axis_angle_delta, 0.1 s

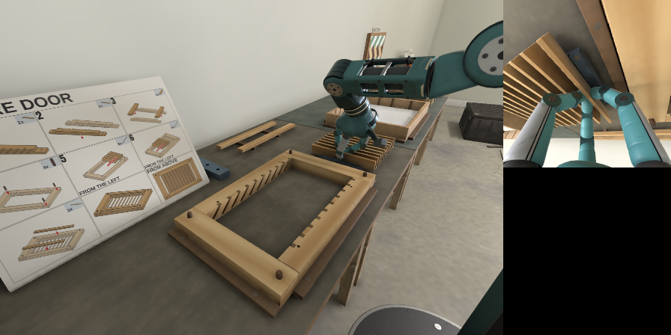R 318 -303 39, 9 -35 -93, 100 3 9, 2, tips 0 -7 151, 12 7 152, -6 4 150. Base. Camera 475 393 357, 15 -86 -48, -99 -16 -2

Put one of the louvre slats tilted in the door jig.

position: 0.0 0.0 0.0; gripper: 0.0; thumb: 0.0 1.1 -0.6; index: -2.0 -1.2 -1.3; middle: 1.5 -0.9 -1.0
base: 0.0 0.0 0.0
